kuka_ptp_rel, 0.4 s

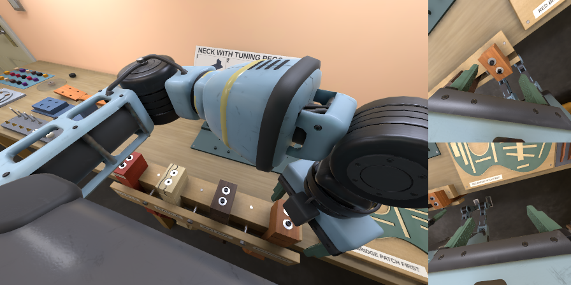R joints 40 115 23 126 132 -102 43, 291 -365 302, 0 0 -100, 0 -100 0, 110. L joints 120 -2 -81 108 96 -98 -120, 318 -81 137, 0 1 -100, -77 -64 -1, 87. Torso joints 404. Base. Head 20 48. Camera 189 27 447, 63 23 -74, 34 -94 0

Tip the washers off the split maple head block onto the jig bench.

R: PTP_REL {A1 0.12, A2 0.08, A3 0.10, A4 -0.10, A5 0.13, A6 -0.10, A7 -0.02}
L: PTP_REL {A1 3.19, A2 0.26, A3 -2.01, A4 -0.33, A5 2.37, A6 2.82, A7 45.19}
L: GRIP(93.1)
SET_torso({t1 -0.9})
